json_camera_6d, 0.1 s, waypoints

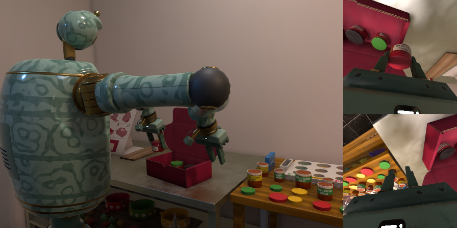R 162 159 998, 31 85 42, -69 -10 71, 30. L -58 137 1264, 27 89 36, -72 -6 69, 54. Base. Camera 1273, -4 -99 -12
{"right": {"position": [0.162, 0.159, 0.998], "rotation": [-0.649, 0.517, -0.557, -0.693, -0.102, 0.713], "gripper": 0.030}, "left": {"position": [-0.058, 0.137, 1.264], "rotation": [-0.635, 0.448, -0.630, -0.723, -0.057, 0.688], "gripper": 0.054}, "base": [0.000, 0.000, 0.000]}

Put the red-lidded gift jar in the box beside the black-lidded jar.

{"right": {"position": [0.161, 0.159, 0.998], "rotation": [-0.650, 0.520, -0.554, -0.693, -0.106, 0.714], "gripper": 0.030}, "left": {"position": [-0.018, 0.142, 1.209], "rotation": [-0.600, 0.457, -0.657, -0.752, -0.043, 0.657], "gripper": 0.044}, "base": [0.000, 0.000, 0.000]}
